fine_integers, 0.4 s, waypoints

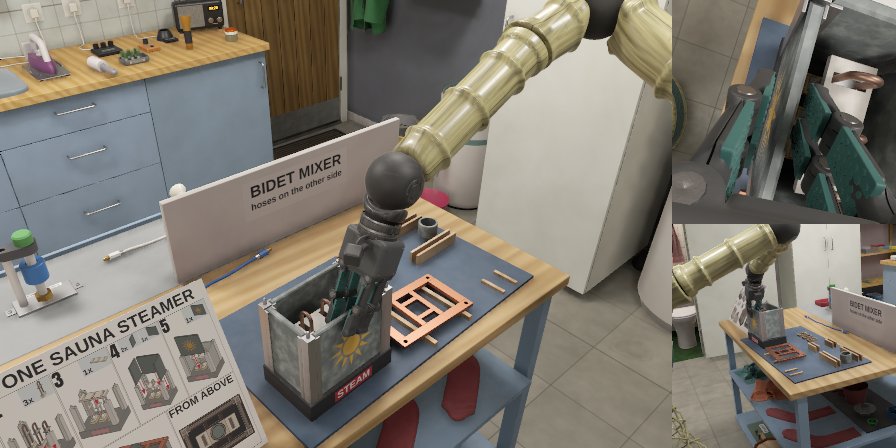R 646 138 171, 6 40 -92, 99 -13 1, 26. Camera 221 668 788, 54 -64 -54, -77 -64 -2
64557,13810,17115,-21371,-18733,-4578,2560

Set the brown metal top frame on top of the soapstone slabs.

64644,13179,22570,-21670,-18467,-4522,2558
